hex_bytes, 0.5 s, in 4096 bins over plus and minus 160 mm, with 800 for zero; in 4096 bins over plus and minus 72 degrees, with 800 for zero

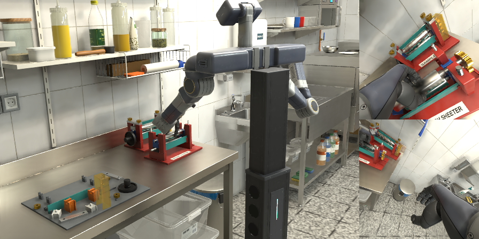R 512 408 2098, 0 100 0, -56 0 83, 39, tips 15 20 125, 21 74 125, 4 75 126, -12 74 122, -28 76 109. L -63 644 2077, -2 100 -2, 77 0 -64, 33, tips 14 -23 124, 21 -70 125, 4 -70 126, -12 -71 122, -28 -67 109. Base. Camera 768, -1 26 97, 100 3 0

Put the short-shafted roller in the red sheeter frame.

8008008008008008009638008008008008008008008008008008008008008008008037FE80B8008008008AE805A248AC7F46A284A7F670E82C7FA75581E808770802800800800
